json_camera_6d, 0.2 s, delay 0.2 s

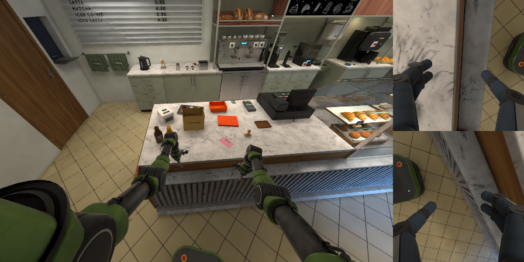R 294 313 945, -18 60 78, 31 -72 62, 76, tips 0 -47 146, 12 46 147, -12 46 147. L -112 225 1011, 23 55 81, 5 82 -57, 84, tips 0 49 148, 12 -53 149, -12 -53 149. Camera 926, 0 -72 -69
{"right": {"position": [0.294, 0.313, 0.945], "rotation": [-0.935, -0.351, 0.053, 0.306, -0.722, 0.621], "gripper": 0.076, "thumb": [0.000, -0.047, 0.146], "index": [0.012, 0.046, 0.147], "middle": [-0.012, 0.046, 0.147]}, "left": {"position": [-0.112, 0.225, 1.011], "rotation": [0.972, -0.173, -0.161, 0.051, 0.820, -0.570], "gripper": 0.084, "thumb": [0.000, 0.049, 0.148], "index": [0.012, -0.053, 0.149], "middle": [-0.012, -0.053, 0.149]}}

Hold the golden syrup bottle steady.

{"right": {"position": [0.264, 0.285, 0.953], "rotation": [-0.842, -0.537, -0.049, 0.420, -0.711, 0.564], "gripper": 0.047, "thumb": [0.000, -0.027, 0.143], "index": [0.012, 0.028, 0.145], "middle": [-0.012, 0.028, 0.145]}, "left": {"position": [-0.126, 0.188, 1.026], "rotation": [0.866, -0.442, -0.236, 0.308, 0.841, -0.445], "gripper": 0.105, "thumb": [0.000, 0.062, 0.145], "index": [0.012, -0.061, 0.146], "middle": [-0.012, -0.061, 0.146]}}
